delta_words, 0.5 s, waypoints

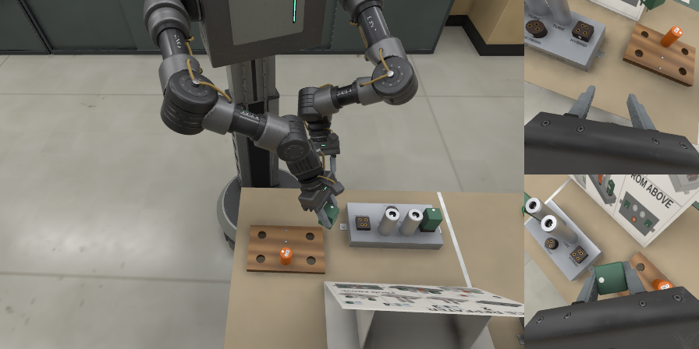R 159 802 478, 40 87 -28, -57 0 -82, 40. L 165 873 669, 7 77 -64, -99 0 -11, 58. Camera 967, -3 79 62, 100 4 0

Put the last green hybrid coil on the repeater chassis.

R right 96 down 32 away 33 ccw 25 close 10 L right 0 tipaway 0
